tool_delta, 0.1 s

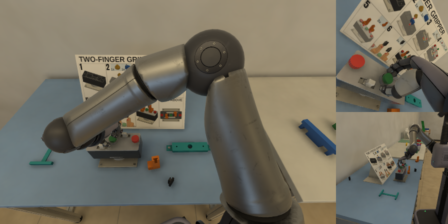R -184 423 255, 0 100 0, 29 0 96, 29, tips 13 18 104, 20 61 105, 5 60 105, -8 34 56. Base. Head -20 49. Camera 539, 0 75 66, 100 0 0

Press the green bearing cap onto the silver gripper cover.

R499501495500500500501t499500500i500500500m499500500r500500500 B500500500
